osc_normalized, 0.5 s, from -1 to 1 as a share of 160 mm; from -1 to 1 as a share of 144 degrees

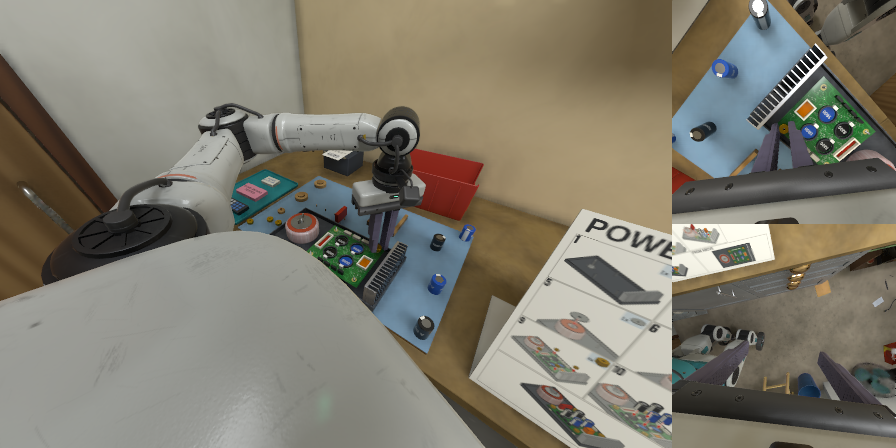R 275 -416 216, 0 0 -100, 0 -100 0, 128. L 390 318 54, 0 0 -100, -96 29 0, 17. Base. Head 58 42. Camera 115 71 440, 40 63 -67, 84 -54 0

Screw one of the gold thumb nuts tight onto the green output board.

[0.000, 0.000, 0.000, 0.000, 0.000, 0.000, -1.00, -0.002, -0.001, -0.001, 0.000, 0.000, -0.400, 0.99, 0.000, 0.000, 0.000, 0.000, 0.000]
